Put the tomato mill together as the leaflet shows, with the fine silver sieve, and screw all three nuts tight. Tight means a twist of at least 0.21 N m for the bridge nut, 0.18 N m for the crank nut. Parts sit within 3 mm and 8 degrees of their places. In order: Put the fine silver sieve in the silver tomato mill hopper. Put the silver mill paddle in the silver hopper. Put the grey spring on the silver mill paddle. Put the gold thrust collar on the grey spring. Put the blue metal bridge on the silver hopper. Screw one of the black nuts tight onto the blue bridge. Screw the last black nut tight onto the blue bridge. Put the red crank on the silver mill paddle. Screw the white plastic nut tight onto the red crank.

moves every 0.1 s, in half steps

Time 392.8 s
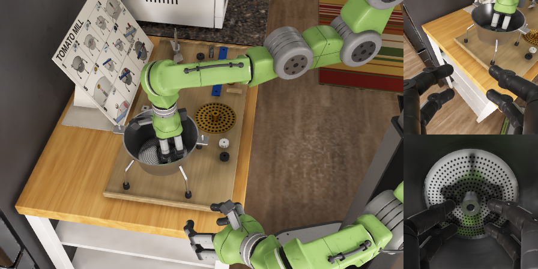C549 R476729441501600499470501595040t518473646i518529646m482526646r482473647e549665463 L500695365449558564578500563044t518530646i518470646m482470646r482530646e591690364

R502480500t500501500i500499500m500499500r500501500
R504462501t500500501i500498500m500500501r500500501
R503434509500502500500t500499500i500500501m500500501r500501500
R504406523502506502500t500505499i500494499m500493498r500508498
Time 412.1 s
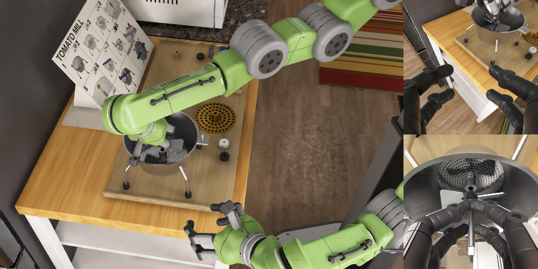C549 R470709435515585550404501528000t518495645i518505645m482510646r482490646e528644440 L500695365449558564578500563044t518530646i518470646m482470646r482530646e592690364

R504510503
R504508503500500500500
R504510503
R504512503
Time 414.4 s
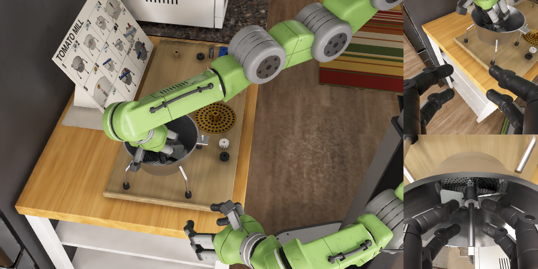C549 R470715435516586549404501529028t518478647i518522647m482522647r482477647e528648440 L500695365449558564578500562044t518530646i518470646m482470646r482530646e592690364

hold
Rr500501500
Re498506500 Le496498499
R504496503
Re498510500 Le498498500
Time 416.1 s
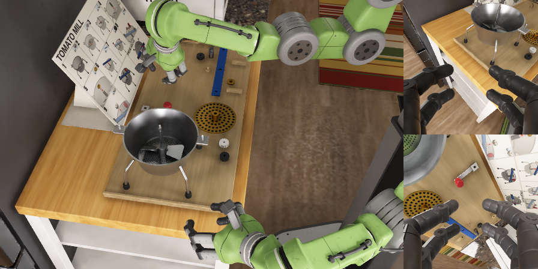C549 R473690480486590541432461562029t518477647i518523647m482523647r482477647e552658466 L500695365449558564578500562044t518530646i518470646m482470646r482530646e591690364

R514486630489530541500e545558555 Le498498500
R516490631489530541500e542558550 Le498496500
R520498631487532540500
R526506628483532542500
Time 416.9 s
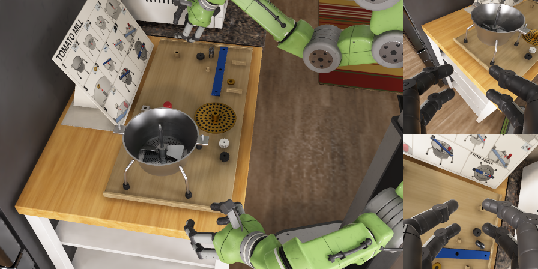C549 R485698531450581531495462592030t518477647i518523647m482523647r482477647e578678483 L500695365449558564578500562044t518530646i518470646m482470646r482530646e591689364

R564576586475528538500
R564580584473526538500
R563578582473524536500
R562576578474522534500
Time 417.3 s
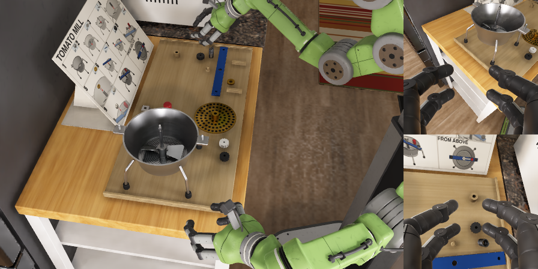C549 R497714549435571526520483597030t518477647i518523647m482523647r482477647e590687480 L500695365449558564578500562044t518530646i518470646m482470646r482530646e591689364

R555568568474520530500
R542550552480516523500
R527530533487510514500
R514512515
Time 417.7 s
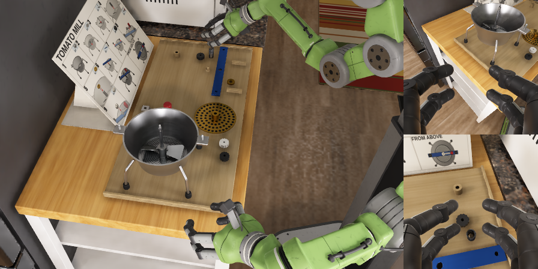C549 R504723559427564523531500595030t518477647i518523647m482523647r482477647e592690480 L500695365449558564578500562044t518530646i518470646m482470646r482530646e591689364

R506504503
hold
hold
hold
hold
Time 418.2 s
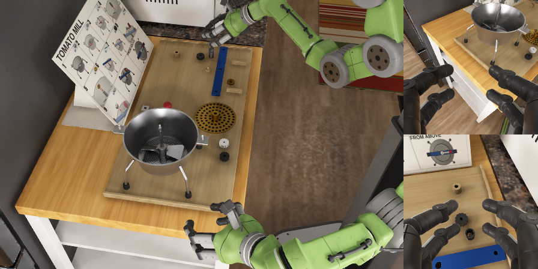C549 R505724559427564524531500595030t518477647i518523647m482523647r482477647e592690480 L500695365449558564578500562044t518530646i518470646m482470646r482530646e591689364

R500498498
hold
hold
R502516498e503490496 Le506488503
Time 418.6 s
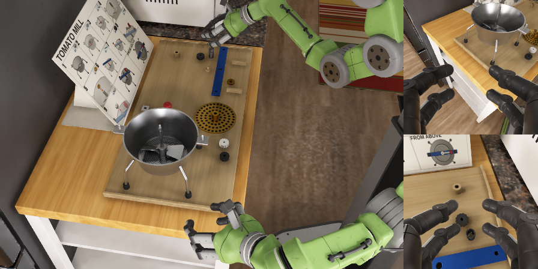C549 R504724559427564524531500595030t518477647i518523647m482523647r482477647e592690480 L500695365449558564578500563044t518530646i518470646m482470646r482530646e591689364

R502534498500500502500e503494496
R502542498e502504498
R502544498e500514500 Le498502500
R500532500
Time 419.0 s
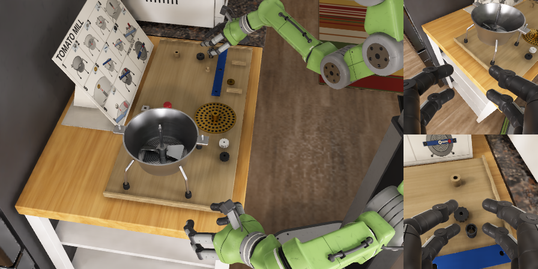C549 R504733559427564523531500595030t518477647i518523647m482523647r482477647e593691480 L500695365449558564578500562044t518530646i518470646m482470646r482530646e592688364

R500522500
hold
hold
hold
R502500500t500505500i500495500m500495500r500506500
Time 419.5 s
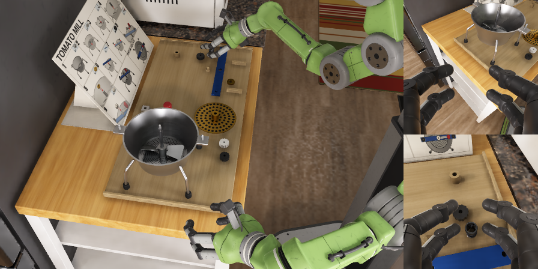C549 R504735559427564524531500595030t518477647i518523647m482523647r482477647e592691480 L500695365449558564578500563044t518530646i518470646m482470646r482530646e592688365

R502500500
Rt500506500i500495500m500495500r500506500
Rt500505500i500495500m500495500r500506500
Rt500505500i500495500m500495500r500506500
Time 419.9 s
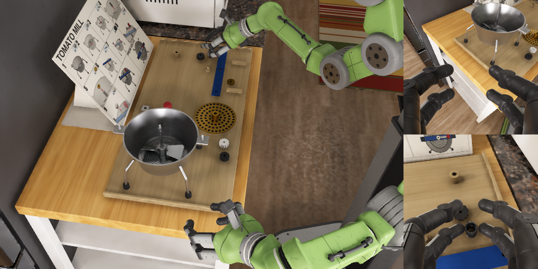C549 R504735559427564524531500595017t518484647i518517647m482518647r482484647e592691480 L500695365449558564578500563044t518530646i518470646m482470646r482530646e592688365

Rt500505500i500495500m500495500r500506500
Rt500505500i500495500m500499500r500501500
Rt500505500i500495500r500500499
Rt500505500i500495500
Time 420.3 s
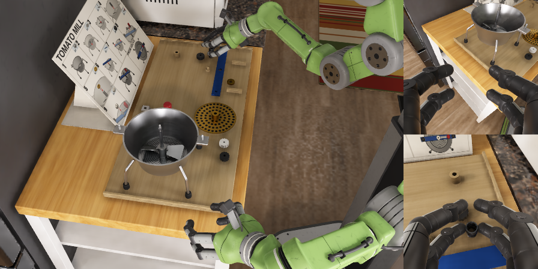C549 R504735559427564524531500595005t518490647i518511647m482517648r482485648e592691480 L500695365449558564578500563044t518530646i518470646m482470646r482530646e592688365

Rt500505500i500495500m500499499
Rt500504500i500495500
Rt500502499i500496498m500494498r500506498
Rt500506497i500491495m500487496r500512496
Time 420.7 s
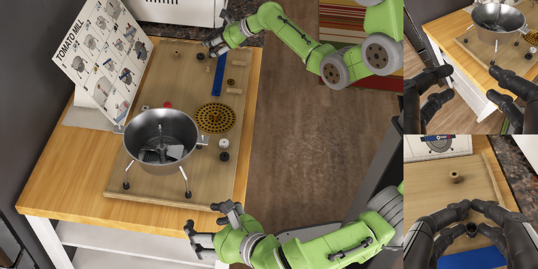C549 R504735559427564524531500595000t518494647i518507647m482516647r482486647e592691480 L500695365449558564578500563044t518530646i518470646m482470646r482530646e592688365

Rt500511494i500484491m500481492r500518492
Rt500512493i500482490m500479491r500521491
Rr500520491
hold
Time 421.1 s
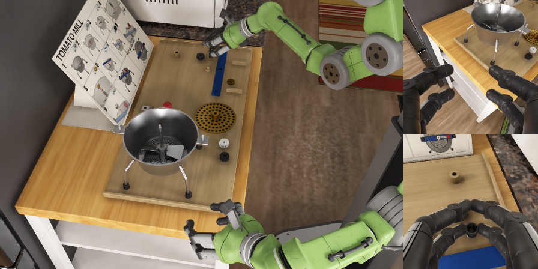C549 R504735559427564524531500595000t518495646i518506645m482515646r482487646e592691480 L500695365449558564578500562044t518530646i518470646m482470646r482530646e592688365

R502490500i500483491
R502472500
R499454494
R487444480498498500500
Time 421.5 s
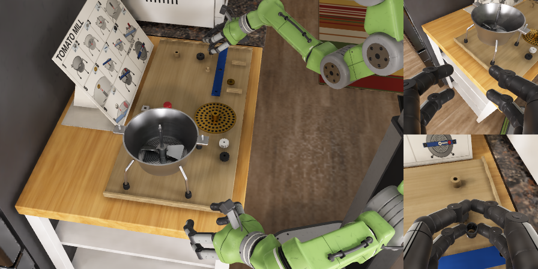C549 R504730558427564524531500595000t518495646i518506645m482515646r482487646e593690479 L500695365449558564578500563044t518530646i518470646m482470646r482530646e592688365

R470440460498494498500
R448444436500488498500
R435448420500486498500
R428448412498484498500
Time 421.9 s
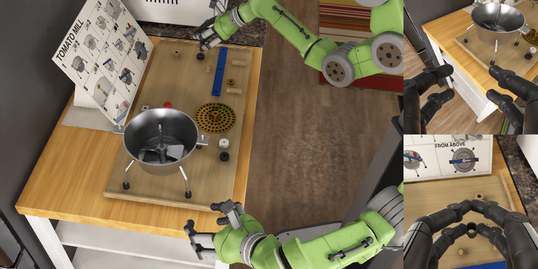C549 R494718546427565519524500597000t518495646i518506645m482515646r482487646e592687479 L500695365449558564578500563044t518530646i518470646m482470646r482530646e592688365

R428448410498484498500
R428448410498484498500
R428448410498482500500
R430448411498482500500
